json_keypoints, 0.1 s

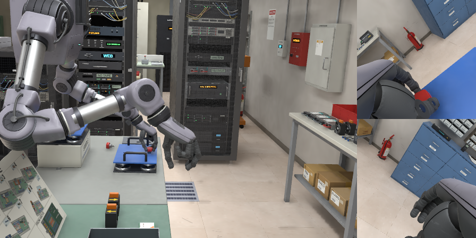R 429 -379 302, 0 0 -100, 100 0 0, 31, tips 15 24 125, 22 69 125, 5 69 125, -11 40 66, -27 37 59. L 340 468 74, 1 2 -100, -100 6 0, 9, tips 42 -38 119, 23 -74 126, 5 -51 121, -12 -43 56, -28 -40 51. Base. Camera 345 -1383 668, 7 97 -23, 100 -7 4
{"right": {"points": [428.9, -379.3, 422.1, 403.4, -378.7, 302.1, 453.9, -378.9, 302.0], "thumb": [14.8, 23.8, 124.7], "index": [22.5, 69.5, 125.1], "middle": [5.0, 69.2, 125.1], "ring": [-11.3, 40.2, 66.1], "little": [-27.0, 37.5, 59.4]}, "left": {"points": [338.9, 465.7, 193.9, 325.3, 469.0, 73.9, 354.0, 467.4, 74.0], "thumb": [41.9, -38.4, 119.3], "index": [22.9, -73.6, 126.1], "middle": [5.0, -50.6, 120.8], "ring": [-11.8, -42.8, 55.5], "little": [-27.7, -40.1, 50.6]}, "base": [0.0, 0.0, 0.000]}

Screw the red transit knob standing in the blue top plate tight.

{"right": {"points": [429.0, -380.5, 422.5, 403.3, -380.5, 302.6, 454.2, -380.5, 302.5], "thumb": [14.8, 23.9, 124.7], "index": [22.3, 70.2, 124.7], "middle": [5.0, 69.2, 125.5], "ring": [-11.4, 40.2, 65.5], "little": [-27.3, 37.5, 58.9]}, "left": {"points": [340.6, 460.9, 198.0, 327.0, 462.3, 77.9, 355.2, 460.3, 78.0], "thumb": [41.9, -37.5, 119.3], "index": [22.9, -72.7, 126.1], "ring": [-11.6, -42.0, 56.0], "little": [-27.3, -39.4, 51.4]}, "base": [-0.1, 0.1, 0.000]}
